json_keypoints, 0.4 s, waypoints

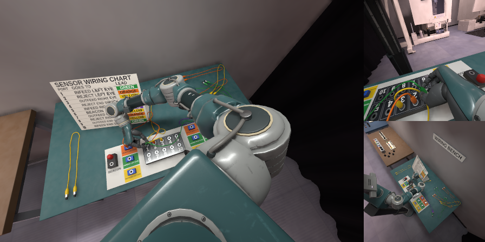R 360 -33 87, -60 -41 -69, -56 83 0, 2, tips 13 36 123, 16 60 125, 7 45 63, -10 43 56, -22 42 51. Base. Head -44 64. Camera 99 -46 721, 31 -31 -90, -70 -72 0
{"arm": {"points": [431.9, 15.8, 170.3, 366.1, -41.9, 87.4, 353.8, -23.8, 87.5], "thumb": [12.8, 35.8, 123.4], "index": [15.9, 60.3, 124.9], "middle": [6.8, 45.1, 62.6], "ring": [-10.1, 43.3, 55.7], "little": [-21.9, 42.0, 50.6]}, "base": [0.0, 0.0, 0.000], "head": [-0.770, 1.115]}

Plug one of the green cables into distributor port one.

{"arm": {"points": [427.6, 21.7, 169.6, 367.3, -42.3, 87.3, 355.2, -26.4, 86.2], "thumb": [16.3, 45.8, 120.5], "index": [17.8, 49.3, 121.9], "middle": [6.8, 44.4, 63.3], "ring": [-10.1, 42.9, 55.8], "little": [-21.4, 41.7, 50.8]}, "head": [-0.769, 1.114]}
